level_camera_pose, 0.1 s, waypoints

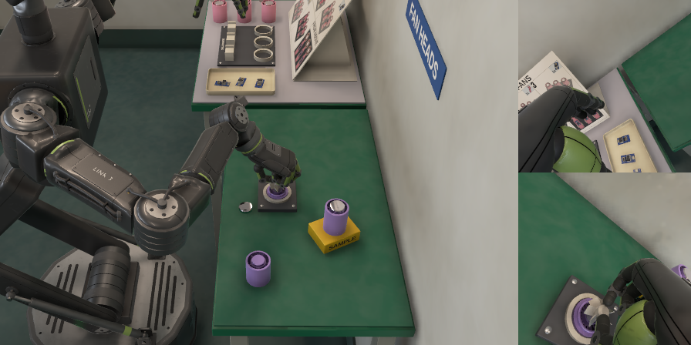R 39 906 924, 0 100 0, 100 0 -3, 4, tips 17 33 106, 18 60 108, 6 44 65, -9 40 58, -21 40 53. L -103 680 1309, 0 100 0, -100 0 -3, 96, tips 15 12 123, 21 -106 124, 4 -106 125, -13 -107 122, -28 -104 102. Camera 952, 0 69 73, 100 0 0
R510727481500600500600500497004t500500500i500500500m500500500r500500500l500500500 L474670577500600500400500497096t500500500i500500500m500500500r500500500l500500500

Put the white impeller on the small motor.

R510727481499600499600501497009t500495500i499504500 L475670577500600500400500497096
